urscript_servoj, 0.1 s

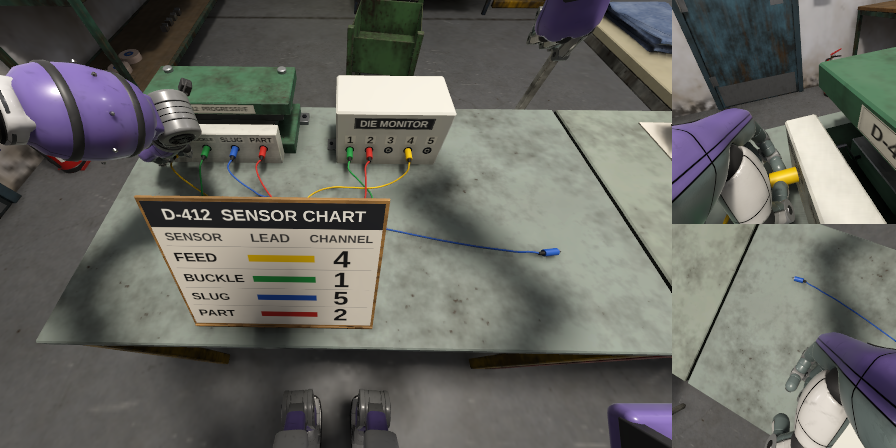R joints 140 48 -105 92 -99 93 50, 596 -316 322, 80 -31 -51, -56 -13 -82, 16, tips 17 25 106, 17 68 108, 6 43 74, -10 40 66. L joints 115 43 -124 80 -129 71 -22, 611 379 39, 42 2 -91, 5 -100 0, 2, tips 14 -35 105, 18 -58 107, 7 -46 62, -11 -44 56. Torso joints 440. Base. Head 0 59. Camera 148 0 488, 52 0 -86, 0 -100 0
servoj([2.4446, 0.8296, -1.8294, 1.6093, -1.7336, 1.6230, 0.8671]) # right
rq_move(214) # right
set_thumb([0.017, 0.025, 0.106]) # right
set_index([0.017, 0.068, 0.108]) # right
set_middle([0.006, 0.043, 0.074]) # right
set_ring([-0.010, 0.040, 0.066]) # right
servoj([1.9986, 0.7440, -2.1642, 1.3916, -2.2560, 1.2477, -0.3883]) # left
rq_move(251) # left
set_thumb([0.014, -0.035, 0.105]) # left
set_index([0.018, -0.058, 0.107]) # left
set_middle([0.007, -0.046, 0.062]) # left
set_ring([-0.011, -0.044, 0.056]) # left
set_torso([0.440])
set_base([0.000, 0.000, 0.0000])
set_head([0.0014, 1.0311])

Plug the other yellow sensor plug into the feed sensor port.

servoj([2.4423, 0.8272, -1.8300, 1.6041, -1.7338, 1.6212, 0.8647]) # right
rq_move(213) # right
set_middle([0.006, 0.044, 0.074]) # right
set_ring([-0.010, 0.041, 0.066]) # right
servoj([1.9977, 0.7412, -2.1613, 1.3860, -2.2564, 1.2425, -0.3952]) # left
rq_move(255) # left
set_thumb([0.020, -0.052, 0.095]) # left
set_index([0.023, -0.040, 0.096]) # left
set_middle([0.006, -0.045, 0.062]) # left
set_base([0.000, 0.000, -0.0001])
